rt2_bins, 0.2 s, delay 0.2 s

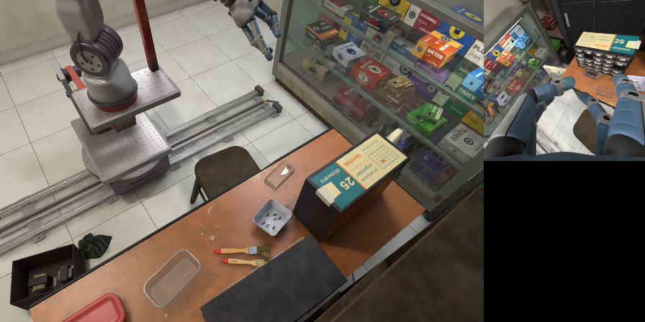R 677 404 462, 55 57 -62, 53 -80 -27, 58, tips 18 9 136, 18 82 143, -18 34 152, -18 -26 152. Camera 1253 -147 966, -45 36 -82, 58 81 4

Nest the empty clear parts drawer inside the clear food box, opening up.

0 130 128 126 128 130 126 181 128 128 126 128 128 128 128 125 127 128 135 125
